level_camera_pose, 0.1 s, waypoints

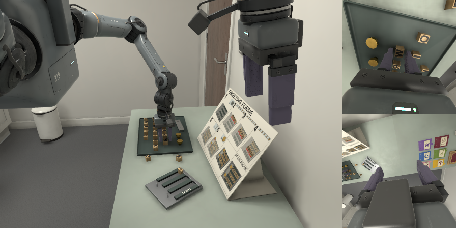R 143 165 365, 15 99 0, 5 -1 -100, 94. L -43 662 1053, 0 100 0, -100 0 -8, 34. Base. Camera 697, -1 45 89, 100 2 0
R536541341515599500505499400094 L489665513500600500400500492034 B500500500

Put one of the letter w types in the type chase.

R536541341515599500505500400094 L489667513500600500400500492015
